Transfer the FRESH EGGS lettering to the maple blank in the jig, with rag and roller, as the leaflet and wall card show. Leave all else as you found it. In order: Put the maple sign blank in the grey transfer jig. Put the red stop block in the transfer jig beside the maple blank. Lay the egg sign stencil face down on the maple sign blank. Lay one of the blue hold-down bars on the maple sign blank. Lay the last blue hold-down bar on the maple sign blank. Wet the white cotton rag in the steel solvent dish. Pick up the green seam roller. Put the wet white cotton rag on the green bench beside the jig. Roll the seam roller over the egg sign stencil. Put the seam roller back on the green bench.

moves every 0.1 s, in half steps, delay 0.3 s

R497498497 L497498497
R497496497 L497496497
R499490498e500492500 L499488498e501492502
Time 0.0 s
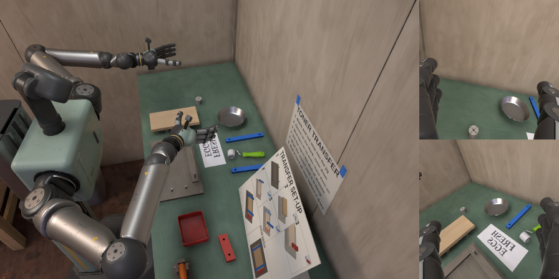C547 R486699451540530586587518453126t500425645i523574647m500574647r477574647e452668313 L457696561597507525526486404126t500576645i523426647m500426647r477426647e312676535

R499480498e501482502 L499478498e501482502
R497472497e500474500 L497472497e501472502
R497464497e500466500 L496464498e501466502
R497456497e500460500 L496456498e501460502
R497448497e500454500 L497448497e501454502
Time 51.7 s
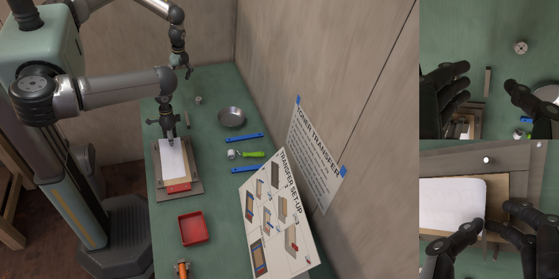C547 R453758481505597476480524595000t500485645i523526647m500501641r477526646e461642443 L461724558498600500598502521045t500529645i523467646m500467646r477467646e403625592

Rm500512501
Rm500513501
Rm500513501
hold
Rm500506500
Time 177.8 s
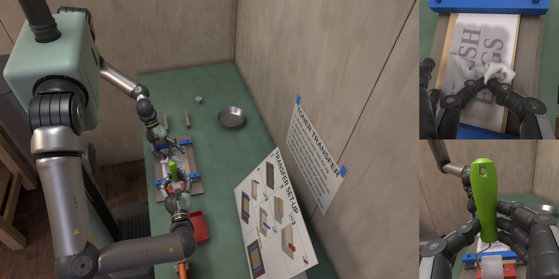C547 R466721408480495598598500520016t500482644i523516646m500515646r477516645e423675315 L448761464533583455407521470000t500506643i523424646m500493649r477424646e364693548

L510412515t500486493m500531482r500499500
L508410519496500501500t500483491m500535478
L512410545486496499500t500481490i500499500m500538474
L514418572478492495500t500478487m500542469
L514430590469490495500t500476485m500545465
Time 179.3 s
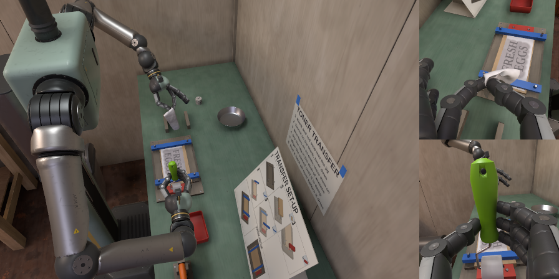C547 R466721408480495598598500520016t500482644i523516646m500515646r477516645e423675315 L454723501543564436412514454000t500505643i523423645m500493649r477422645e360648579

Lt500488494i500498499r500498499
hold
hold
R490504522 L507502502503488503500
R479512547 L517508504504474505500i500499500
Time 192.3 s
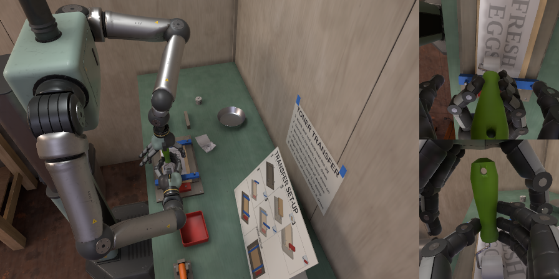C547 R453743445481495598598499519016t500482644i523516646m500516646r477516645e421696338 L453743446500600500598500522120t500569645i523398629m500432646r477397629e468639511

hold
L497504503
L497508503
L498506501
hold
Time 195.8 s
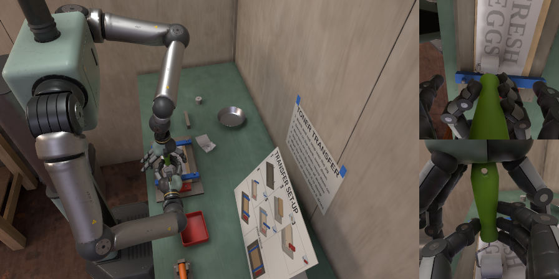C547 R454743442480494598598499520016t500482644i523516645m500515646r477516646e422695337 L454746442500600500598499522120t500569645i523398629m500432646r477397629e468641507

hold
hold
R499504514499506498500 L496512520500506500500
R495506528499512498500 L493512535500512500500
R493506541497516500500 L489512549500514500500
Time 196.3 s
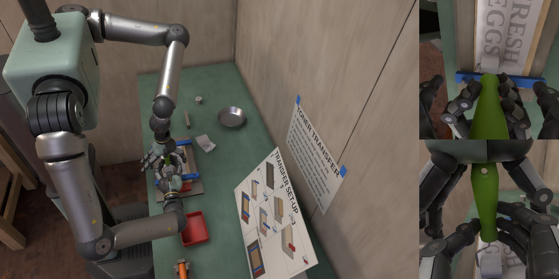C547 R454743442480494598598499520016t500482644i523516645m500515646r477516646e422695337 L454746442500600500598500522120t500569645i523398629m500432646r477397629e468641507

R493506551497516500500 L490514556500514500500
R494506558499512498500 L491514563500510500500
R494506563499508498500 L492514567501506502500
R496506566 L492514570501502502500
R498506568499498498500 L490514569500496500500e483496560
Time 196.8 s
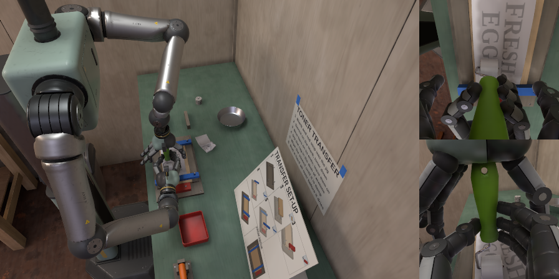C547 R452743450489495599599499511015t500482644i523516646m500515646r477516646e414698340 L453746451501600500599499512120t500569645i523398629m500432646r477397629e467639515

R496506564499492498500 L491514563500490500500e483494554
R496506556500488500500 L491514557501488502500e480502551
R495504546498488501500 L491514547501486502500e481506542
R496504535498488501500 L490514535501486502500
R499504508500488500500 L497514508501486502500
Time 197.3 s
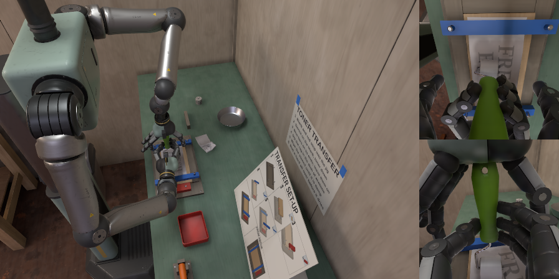C547 R450743468487495599599498513016t500482644i523516646m500515646r477516645e416704352 L451746469501600499599499514120t500569645i523398629m500432646r477397629e462636534

R506504482499486498500i500483493 L503514482503486500500
R512504461499484498500 L507514462503486500500
R515504447500486500500 L511514451501486502500
R519504442500488500500 L514514446501488502500
R522504439 L516514444501492502500
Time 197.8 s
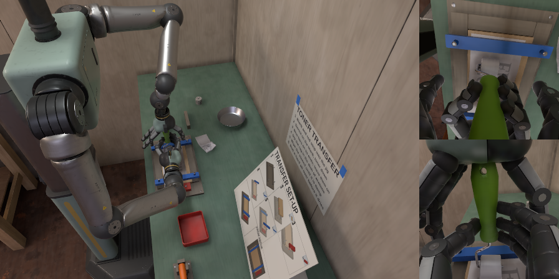C547 R451743471476495597597499524016t500482644i523516645m500515646r477516645e425703354 L451746472501600500597500526120t500569645i523398629m500432646r477397629e462637533

R523504438 L519514442500498500500
R523504438499504498500 L519514442498504501500
R522504439499510498500 L517514446498508501500
R519504445499514498500 L512514450500512500500e509508445
R514504454497514497500 L507514459500514500500e507504452
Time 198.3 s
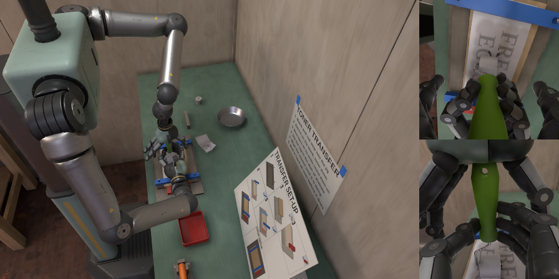C547 R455743457469494595595499531016t500482645i523516645m500515646r477515645e431699349 L455746458501600500595499532120t500569645i523398629m500432646r477397629e466639522

R511504464497514497500 L505514472500512500500
R507504481 L502514487
R505504493
hold
hold
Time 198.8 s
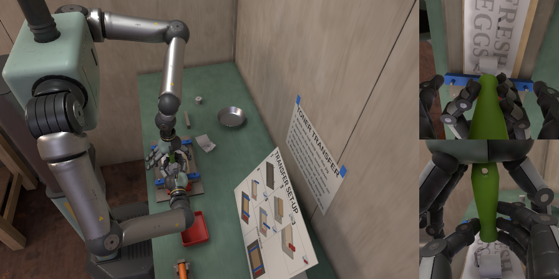C547 R459743443480495598598499520016t500482645i523516646m500515646r477515646e425696339 L459746444501600500598499522120t500569645i523398629m500432646r477397629e468639508

hold
hold
hold
hold
hold
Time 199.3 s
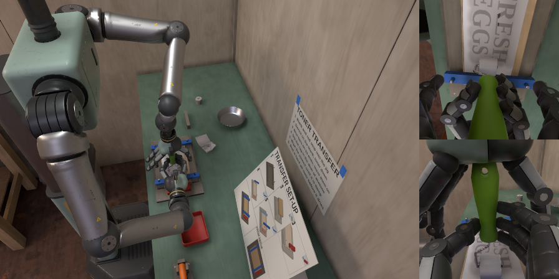C547 R459743443480495598598499520016t500482645i523516646m500515646r477515646e425696339 L459746444501600500598499522120t500569645i523398629m500432646r477397629e468639508

R496504514500508497500 L492512518501508502500
R489506528500516497500 L488512532501514502500
R488506542500520500500 L487514543500518500500
R490506550498520501500 L489512554500518500500
R494506561498516501500 L491512563501514502500
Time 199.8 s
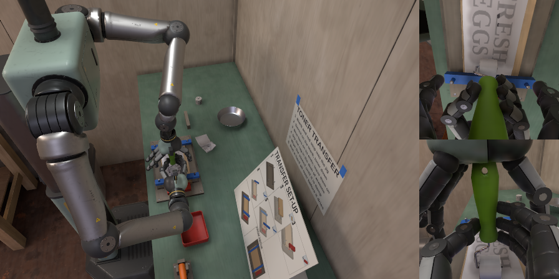C547 R458743444483495598599498517016t500482644i523516646m500515646r477515645e420697339 L459746446500600500598500518120t500569645i523398629m500432646r477397629e468638511

R495506565499510498500 L495514568501510502500
R496506569499504498500 L493514569500502500500
R498506568500496500500 L493514569500494500500
R498506562500490500500 L492514565501488502500e482496552
R498504557498484501500 L493514556501484502500
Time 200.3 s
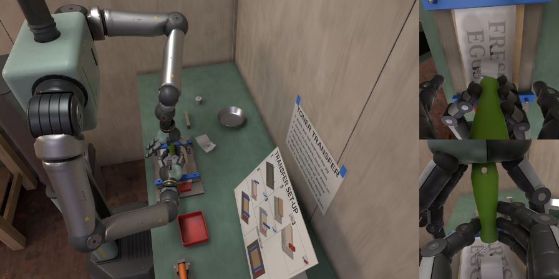C547 R457743457495495600600498505015t500482644i523517646m500515646r477516645e412701345 L457746459500600500600500506120t500569645i523398629m500432646r477397629e466636522

R495504546498482501500 L492514546503482500500
R496504535500484500500 L490514535503482500500
R499504508500484500500 L494514508501484502500
R504504483500486500500 L500514482501486502500
R509504461500486500500 L507514462501486502500
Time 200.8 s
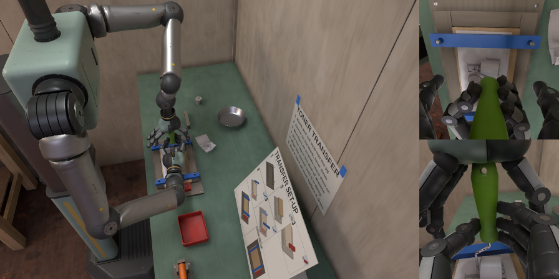C547 R456743473484495599599499516016t500482644i523516646m500515646r477516645e423705358 L456746475501600499598500518120t500569645i523398629m500432646r477397629e460634538

R514504449499486498500t500528486i500484494m500489496 L509514453501486502500
R519504442499488498500 L514514446501488502500
R522504439500492500500 L517514443501492502500
R523504438 L519514442500498500500
R522504436499504498500 L519514442500504500500e515512437
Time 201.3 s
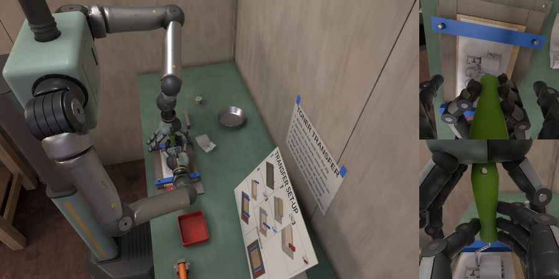C547 R457743468472495596596498528016t500482644i523516646m500515646r477516645e431702356 L457746469500600499595500530120t500569645i523398629m500432646r477397629e462636532

R520504441497510497500 L516514444501508502500e513508439
R517504446499512498500 L511514451501512502500e510506447
R514504454499514498500e476488463 L509514461500514500500
R510504465499514498500 L507514471498512501500
R507504481 L501514486
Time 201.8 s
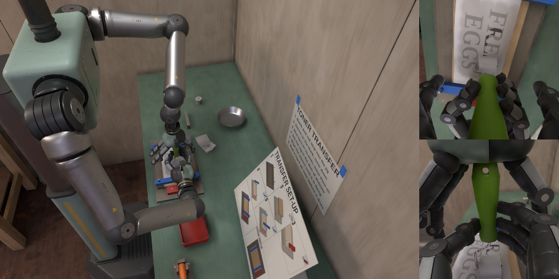C547 R463743450473495596596499527016t500482644i523516646m500515646r477516646e433697346 L463746451500600500596500529120t500569645i523398629m500432646r477397629e468637514

R503504495499504498500 L499512498500502500500
hold
hold
hold
hold
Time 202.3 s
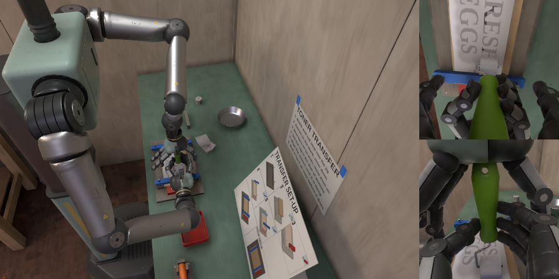C547 R464743444480495598598499520016t500482644i523516646m500515646r477516646e430696342 L465746445500600500598500522120t500569645i523398629m500432646r477397629e468637509

hold
hold
R495504512499508498500 L490514516500508500500
R490504525499516498500 L486514530500514500500
R487504540499520498500 L485512544500518500500
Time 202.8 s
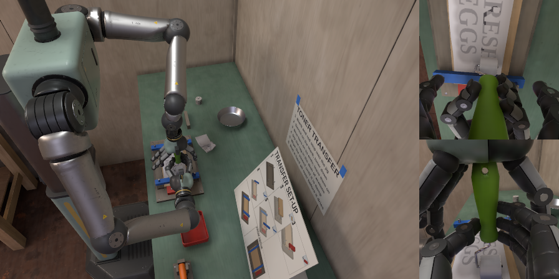C547 R464743444480495598598499520016t500482644i523516646m500515646r477516646e429696342 L465746445501600500598499522120t500569645i523398629m500432646r477397629e468637509

R490506550497520500500 L489512554501518502500
R493506559498516501500 L492514562501514502500
R495506565500510500500 L492514567500510500500
R496506569 L493514569500502500500
R499506569498496501500 L493514569501496502500
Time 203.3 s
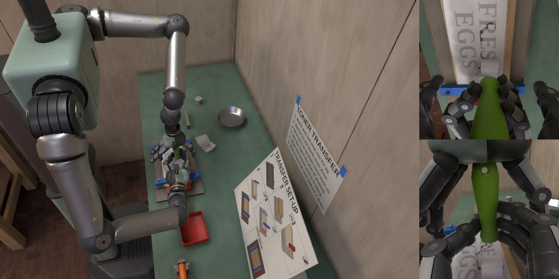C547 R463743452492495600600498508015t500483644i523517646m500516646r477516646e418699344 L463746453501600500600499510120t500569645i523398629m500432646r477397629e468635516

R499504564498488501500 L492514565501488502500
R497504558500484500500 L491514557501482502500
R496504548500482500500 L491514547501482502500e485500534
R496504535500484500500 L493514535503484500500
R499504508499486498500 L497514508503486500500
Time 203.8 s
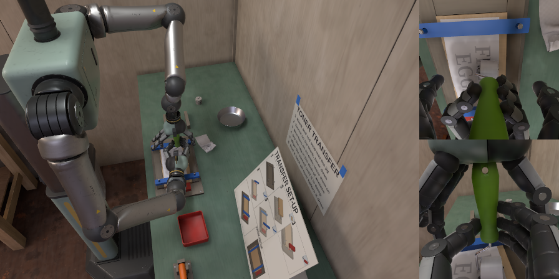C547 R461743470490495599599499510015t500482644i523517646m500515646r477516645e422704357 L461746472500600499599500512120t500569645i523398629m500432646r477397629e461633536

R504504483499490498500 L500514482501490502500
R509504461498492501500 L504514462501492502500
R514504449498492501500 L508514451501492502500
R516504442500492500500 L511514446501494502500
R518504438 L513514441501496502500
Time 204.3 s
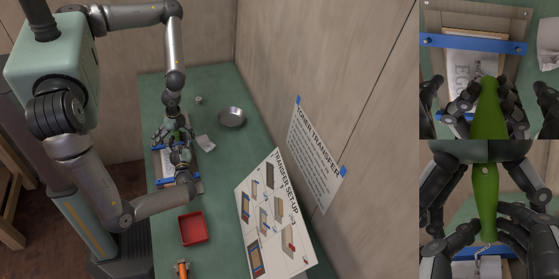C547 R461743474479495598598498521016t500482644i523517646m500515646r477516645e430704360 L461746475501600499597500523120t500569645i523398629m500432646r477397629e461633537

R518504438 L515514440
R519504436499502498500 L515514440501500502500
R517504440499506498500 L513514444500504500500
R514504446499508498500 L511514451500508500500
R512504456499508498500 L507512459500508500500
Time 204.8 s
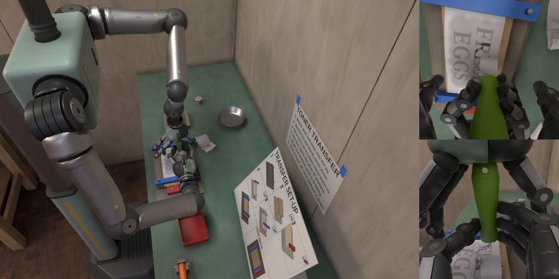C547 R465743457474494596597499526016t500482644i523516646m500515646r477516645e435699351 L466746458501600500596500527120t500569645i523398629m500432646r477397629e467636520

R508504467499506498500 L504514471500506503500
R506504482499504498500 L501514486500504503500e502506477
Le501502489
hold
hold
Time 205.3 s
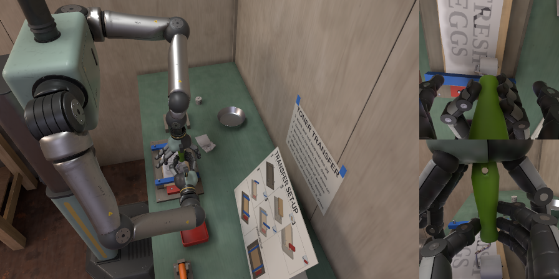C547 R468743446479495598598499521016t500482644i523516646m500515646r477516646e433697345 L469746447500600500598500522120t500569645i523398629m500432646r477397629e468637511

hold
R502504499
hold
hold
R495504512499498498500 L492514515500496500500
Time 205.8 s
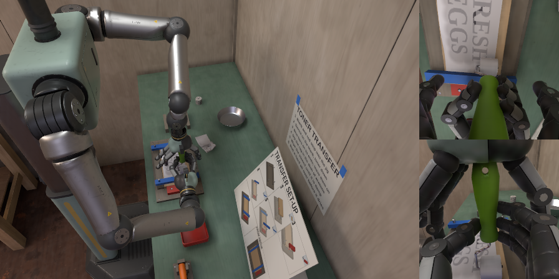C547 R469743445480495598598499520016t500482644i523517646m500515646r477516645e433696344 L469746446500600500598500521120t500569645i523398629m500432646r477397629e468636510

R491504526499494498500 L486514530500492500500
R487504543500490500500 L482512544501490502500
R485502553498490501500 L482512552501488502500
R481502558497492500500 L480514559
R478504564499494498500 L476514565500494500500
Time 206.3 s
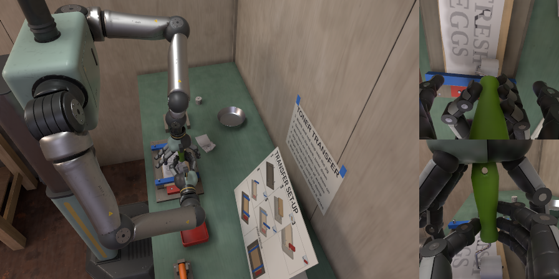C547 R468743447478495597598498522016t500482644i523516646m500515646r477516645e434697346 L468746449501600500597499524120t500569645i523398629m500432646r477397629e468636513

R475504566 L475514566501498502500
R476504565500502500500 L476514565501502502500
R478504561498506501500 L478514561501506502500e483494548
R480504554498510501500 L480514554501510502500
R482504544498512501500 L484514546503510500500
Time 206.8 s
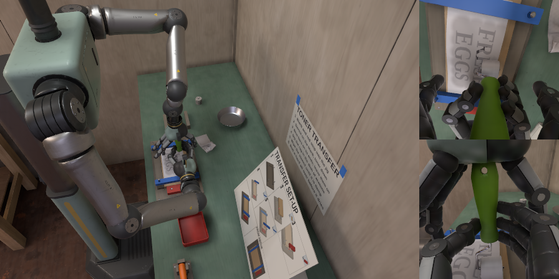C547 R464743462472495596596498528015t500482644i523516646m500515646r477516645e436700355 L463746464501600499595500530120t500569645i523398629m500432646r477397629e464636527

R488504532500512500500 L487514534503510500500
R494504505500512500500i500482492m500487495 L494514508501512502500
R499504480500512500500 L499514480500512500500
R502504459500514500500 L502514459502514499500
R503506448498514501500 L502514451503514500500
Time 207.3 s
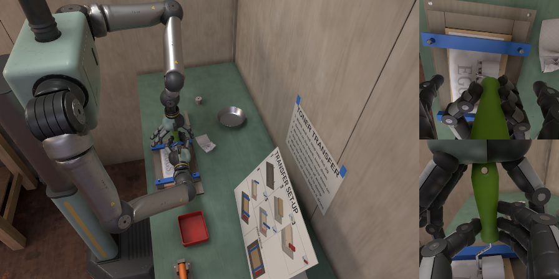C547 R460743475480495598598498520015t500483644i523517646m500516646r477517646e428704360 L460746477500600500597500522120t500569645i523398629m500432646r477397629e460633539

R502506438498512501500 L500514442501512502500
R501506433500508500500 L501514439501508502500
R501506433500502500500 L501514439501502502500
R502506435498496501500 L501514439500496500500e514518436
R503504439498490501500 L502514443500490500500e510516441
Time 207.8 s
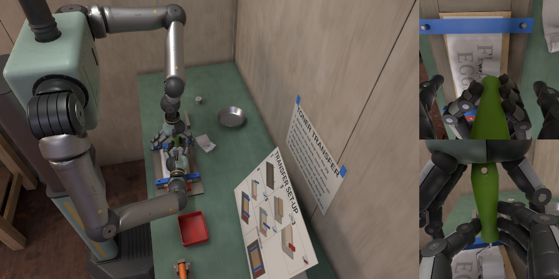C547 R461743463492495600600498508015t500483644i523517646m500516646r477517646e418702350 L461746464500600500599500510120t500569645i523398629m500432646r477397629e465635525

R503504445500486500500 L503512448500486500500
R504504455500486500500 L502514459500486500500
R504504465498488501500 L501514470500488500500
R502504480498492501500 L498512486
hold
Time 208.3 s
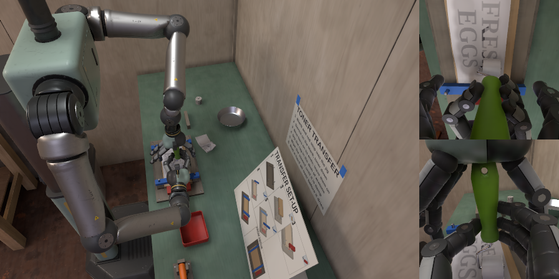C547 R463743449487495599599498513015t500483644i523517646m500516646r477517646e422698343 L463746450500600500599500516120t500569645i523398629m500432646r477397629e468636513

hold
hold
R493504514500494500500 L493514514500494500500
R491504529500488500500 L489514528500488500500
R487504543498484501500 L485512544500486500500
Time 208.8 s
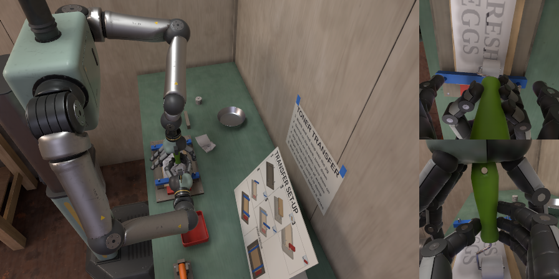C547 R464743444481495598598499519015t500483644i523517646m500516646r477517646e427696341 L464746445500600500598500521120t500569645i523398629m500432646r477397629e468638510

R485504553498484501500 L481514555501486502500
R480504559500488500500 L478514561503488500500
R475504563500492500500 L475514563502492499500
R474504565499498498500 L474514562500498500500
R474504565497504500500 L474514565501504502500e485494550
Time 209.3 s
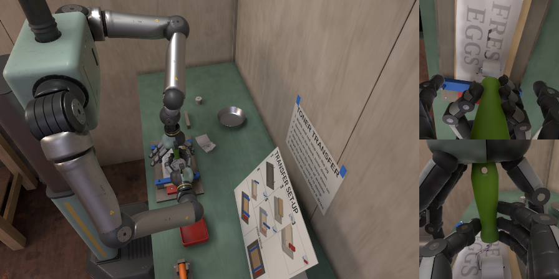C547 R462743451472495596596499528015t500483644i523517646m500516646r477516646e434697348 L462746453500600499595500530120t500569645i523398629m500432646r477397629e467638518

R475504560498510501500 L475514560503510500500e485494544
R477504554500514500500 L479514555503514500500e484500540
R484504543500514500500e464514510 L484514546501514502500e486500533
R489504530498514501500 L489514533501512502500
R494504505498514501500 L494514508503512500500
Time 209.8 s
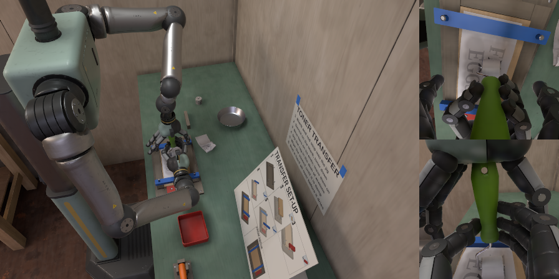C547 R456743469473495596596498527015t500483644i523517646m500516646r477517646e428703357 L456746470501600499596500528120t500569645i523398629m500432646r477397629e461635535

R499504480500514500500 L500514482502514499500
R502506459500514500500 L503514461500514500500
R503506448500514500500 L501514449501514502500
R502506438500512500500 L500514445501512502500
R501506433498508501500 L501514439
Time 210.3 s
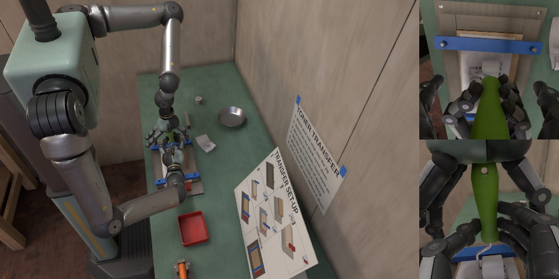C547 R455743471485495599599498515015t500483644i523517646m500516646r477517646e419704353 L455746472501600499599499516120t500569645i523398629m500432646r477397629e462634534

R502506432t500526487r500483493 L502514438
R502506432500496500500 L501514436500496500500
R502504438500490500500 L500512442500490500500
R504504446498486501500 L501512449503488500500
R505504456498486501500 L502514459500486500500
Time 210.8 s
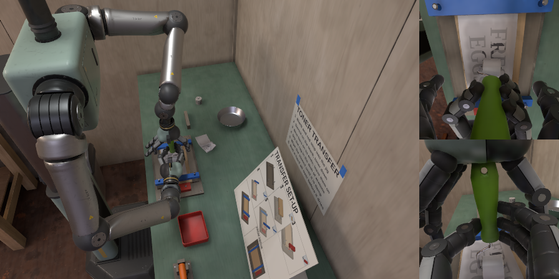C547 R457743457492495600600499508015t500483644i523517646m500516646r477517646e414701345 L457746458500600499600500510120t500569645i523398629m500432646r477397629e466637521

R504504465500488500500 L502514469500488500500
R502504480499492498500 L498512486500492500500
hold
hold
hold
